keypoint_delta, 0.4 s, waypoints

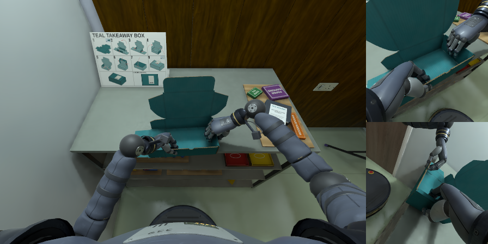R 144 602 335, -11 99 -5, -99 -12 -6, 11, tips 13 37 123, 21 63 125, 5 63 124, -12 63 121, -27 63 109. L -33 585 271, 49 85 -20, -14 -15 -98, 0, tips 15 -40 124, 21 -52 125, 4 -52 125, -12 -50 121, -27 -49 109. Base. Head 0 54. Camera 1438, 0 81 59, 100 0 0

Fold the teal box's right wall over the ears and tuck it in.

R488501499508498502529504503t502529485i499484494m500491496r501493497l500500500 L501501500499500499499500499t500501500i500499500m500499500r500499500l500499500 B500500500
